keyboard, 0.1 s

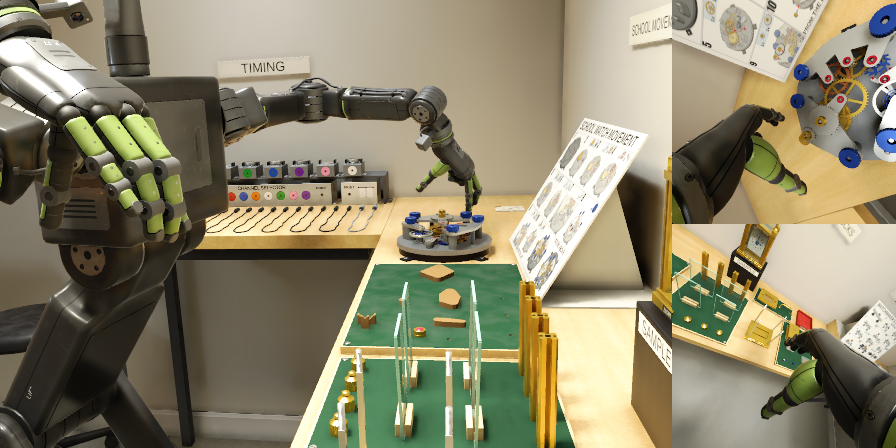R -178 90 472, 0 100 0, 93 0 -36, 96, tips 15 -12 123, 21 106 124, 4 106 125, -13 107 122, -28 104 102. L 235 257 1405, -24 84 49, -92 -36 16, 96, tips 15 12 123, 24 -106 124, 6 -106 125, -10 -40 65, -21 -38 59. Base. Camera 344, -1 21 98, 100 5 0

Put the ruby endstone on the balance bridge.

L> a2 r1 s8 k1 l1 x20 thumb 0 -4 0 index 0 3 0 middle 0 3 0
